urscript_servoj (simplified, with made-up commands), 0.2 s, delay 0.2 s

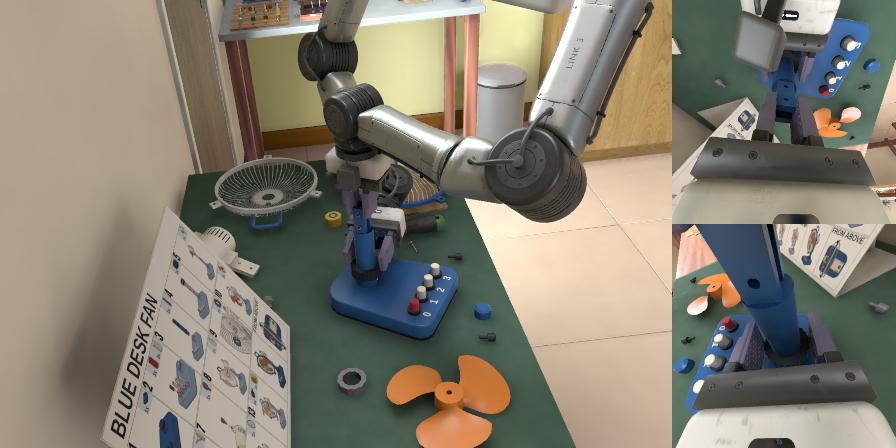R joints 14 28 -87 88 -82 -44 -64, 323 -27 83, 80 54 -25, 56 -83 0, 54. L joints 42 15 -86 105 -137 93 -65, 324 -26 192, 0 0 -100, -46 89 0, 21. Torso joints 568. Base. Camera 898 770 812, -45 -70 -55, -80 59 -9
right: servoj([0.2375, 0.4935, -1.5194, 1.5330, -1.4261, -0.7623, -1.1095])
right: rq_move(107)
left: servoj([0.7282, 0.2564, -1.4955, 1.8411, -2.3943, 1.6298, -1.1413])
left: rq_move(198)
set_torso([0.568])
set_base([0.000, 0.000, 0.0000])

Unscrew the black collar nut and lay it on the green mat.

right: servoj([0.6802, 0.5304, -1.9989, 1.4421, -2.0579, -0.5608, -0.3460])
right: rq_move(134)
left: servoj([0.7241, 0.2563, -1.4986, 1.8364, -2.3995, 1.6226, -1.1421])
left: rq_move(254)
